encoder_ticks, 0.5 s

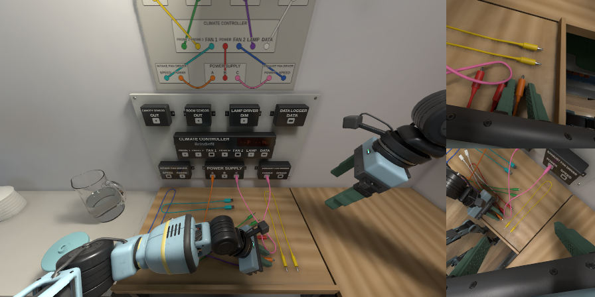R joints 109 69 -65 123 101 -88 2, 428 -271 306, 22 29 -93, 81 -59 1, 110. L joints 71 13 -81 98 58 -52 -12, 383 -139 17, 1 -67 -74, -100 -1 0, 20. Torso joints 447. Base. Head 0 34. Camera 179 0 580, 83 0 -55, 0 -100 0
3294,2831,1312,3443,3199,1045,2067,110,2857,2199,1132,3163,2713,1453,1912,20,447,0,0,2048,2049,2431

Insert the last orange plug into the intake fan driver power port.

3294,2831,1312,3443,3199,1044,2067,110,2853,2199,1131,3158,2712,1459,1907,20,447,0,0,2048,2049,2430
